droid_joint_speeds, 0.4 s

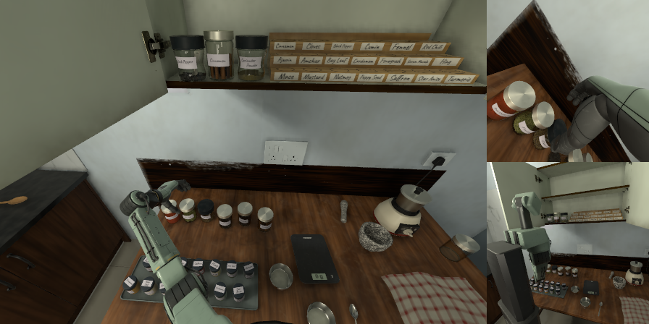R joints -66 34 80 -47 -84 29, 505 543 203, 35 -25 -90, 89 40 23, 95, tips 20 0 149, 27 115 150, 5 113 150, -16 115 145. Torso joints 646. Base. Head 24 38. Camera 109 35 879, 72 32 -62, 40 -92 0

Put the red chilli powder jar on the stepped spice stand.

[-0.11, -0.06, -0.17, -0.28, 0.37, -0.29, 0.16, 0.000, -0.004, 0.001, 0.000, -0.007, 0.002, 0.000, 0.000, 0.000, 0.000, 0.000, 0.000, 0.000, 0.000, 0.000, 0.000, 0.00, 0.00]
